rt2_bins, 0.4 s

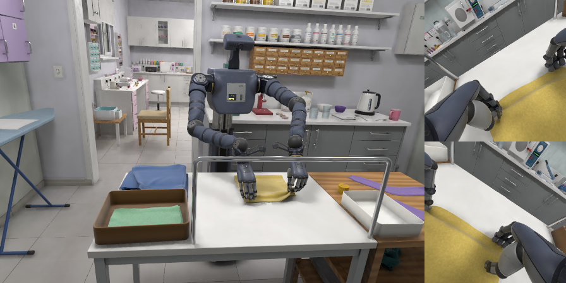R 694 -128 28, -1 14 -99, 99 -16 -3, 42, tips 15 18 125, 21 75 125, 4 75 125, -13 75 122, -27 78 109. L 726 53 44, -3 -14 -99, -99 17 0, 0, tips 16 -39 122, 20 -46 124, 4 -48 126, -13 -47 121, -28 -49 109. Base. Camera 1665 -623 614, -91 28 -31, 28 96 4

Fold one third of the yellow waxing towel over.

0 129 128 121 128 128 128 141 128 128 128 128 128 128 128 128 128 128 128 128 128 128 128 128 128 128 128 128 128 255 128 128 128 128 128 128 128 128 128 128 128 128 128 128 128 128 128 128
